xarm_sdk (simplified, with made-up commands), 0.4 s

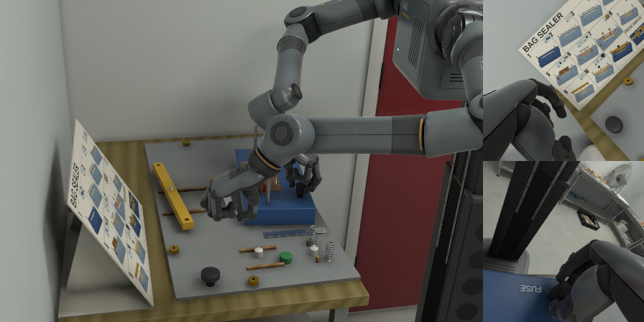R 369 37 98, 1 1 -100, -90 44 -1, 27, tips 17 25 124, 25 69 125, 6 69 124, -13 40 67. L 560 401 209, -1 0 -100, -100 0 1, 14, tips 17 -25 107, 26 -67 109, 6 -43 75, -13 -40 66. Base. Camera 591 1430 840, -4 -90 -44, -100 3 3
right.set_servo_cartesian([368.9, 37.3, 98.4, -179.6, 0.5, -116.2])
right.set_gripper_position(243)
right.move_thumb(16.9, 24.8, 123.6)
right.move_index(25.5, 68.7, 124.9)
right.move_middle(5.6, 68.8, 124.4)
right.move_ring(-13.1, 39.8, 66.9)
left.set_servo_cartesian([560.3, 401.2, 208.6, 179.5, -0.1, -90.2])
left.set_gripper_position(124)
left.move_thumb(17.1, -24.9, 107.3)
left.move_index(25.8, -67.5, 109.1)
left.move_middle(5.6, -43.3, 75.1)
left.move_ring(-13.1, -40.3, 66.4)
base.move(0.0, 0.0, 0.0)

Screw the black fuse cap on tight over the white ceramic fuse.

right.set_servo_cartesian([368.3, 39.3, 98.8, -179.8, -0.2, -65.0])
right.set_gripper_position(241)
right.move_thumb(16.9, 25.0, 123.6)
right.move_index(25.2, 68.4, 124.9)
right.move_middle(5.6, 68.4, 124.4)
right.move_ring(-13.3, 39.8, 66.2)
left.set_servo_cartesian([560.2, 401.7, 208.4, 179.5, -0.2, -90.2])
left.set_gripper_position(123)
left.move_thumb(17.1, -24.4, 107.3)
left.move_index(25.6, -66.9, 109.0)
left.move_middle(5.6, -43.4, 74.3)
left.move_ring(-13.3, -40.1, 66.2)
